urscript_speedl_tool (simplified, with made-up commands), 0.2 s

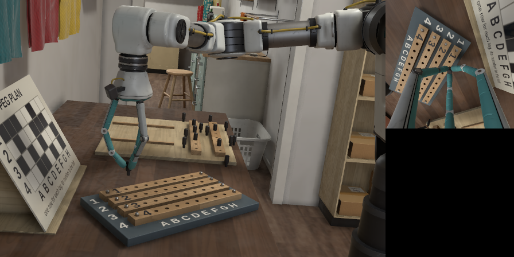R -106 360 962, 1 100 1, -61 0 79, 8, tips 0 -10 200, 9 5 199, -10 6 199. Base. Camera 453, 2 27 96, 100 -9 0

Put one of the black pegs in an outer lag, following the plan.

speedl(in_tool([0.006, -0.003, 0.034, 0.00, 0.00, 0.00]), a=5)
rq_move(255)
set_thumb([0.000, 0.000, 0.000])
set_index([0.000, 0.000, 0.000])
set_middle([0.000, 0.000, 0.000])
set_base([0.000, 0.000, 0.00])
